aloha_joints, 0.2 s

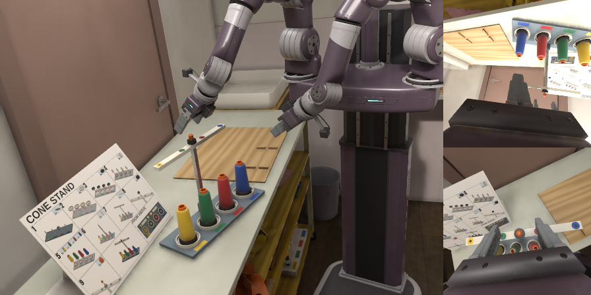R joints 15 0 64 77 -58 48 -57, 398 -423 334, -4 -64 -77, -100 7 0, 73. L joints -41 9 65 85 104 42 -154, 273 -191 280, -12 -76 -63, 99 -16 1, 0. Torso joints 892. Base. Camera 1331 353 795, -74 -53 -42, -52 84 -13
[-0.719, 0.157, 1.139, 1.480, 1.812, 0.739, -2.686, 0.00, 0.256, 0.003, 1.110, 1.338, -1.010, 0.838, -0.999, 0.78, 0.892, 0.000, 0.000, 0.000]

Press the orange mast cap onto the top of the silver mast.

[-0.719, 0.155, 1.140, 1.481, 1.813, 0.739, -2.688, 0.03, 0.234, -0.135, 1.082, 1.457, -0.966, 0.877, -1.043, 1.00, 0.892, 0.000, 0.000, 0.000]
